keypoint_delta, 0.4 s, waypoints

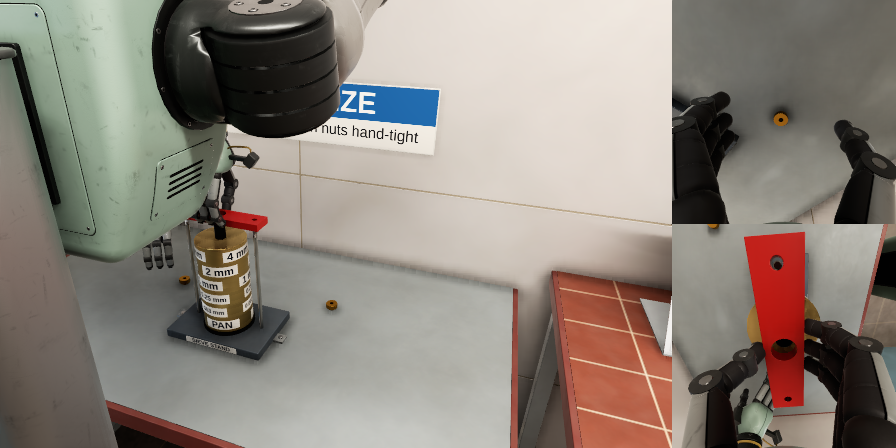R -224 371 818, 0 100 -2, -33 -2 -94, 36, tips 0 -27 144, 23 27 146, 0 26 146, -23 26 146. L -417 546 982, -2 100 0, -26 0 97, 109, tips 0 64 145, 23 -62 147, 0 -63 146, -23 -63 147. Base. Camera 650, 1 43 90, 100 -1 0

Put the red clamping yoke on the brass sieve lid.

R499519500496500486506501514t500523492i500486497m500485496r500486496 L500500500501500496499500504t500500500i500500500m500500500r500500500 B500500500
